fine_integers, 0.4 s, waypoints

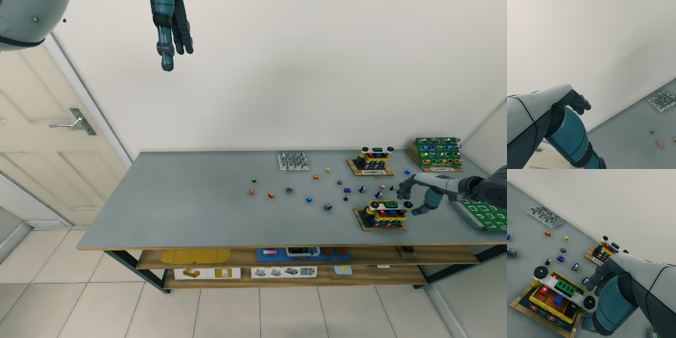R 554 -564 114, 0 0 -100, 100 0 0, 44, tips 21 25 153, 33 90 154, 9 90 154. L 655 159 553, 0 0 -100, -100 0 0, 119, tips 21 14 152, 30 -130 154, 6 -130 154. Base. Camera 186 -1 648, 72 -1 -70, -2 -100 0
55414,-56441,11365,-22146,-22201,-11,4441,2147,2514,15328,3333,9010,15447,877,8980,15430,65543,15909,55264,-22202,22200,53,11900,2150,1364,15191,2991,-12958,15360,582,-13010,15449,0,0,0

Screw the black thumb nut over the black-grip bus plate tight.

55411,-56457,10967,-21349,-23043,74,3367,2156,3147,15328,3333,8510,15447,877,8480,15430,65519,15903,55282,-22203,22199,53,11900,2150,1364,15191,2991,-12958,15360,582,-13009,15449,-3,1,3
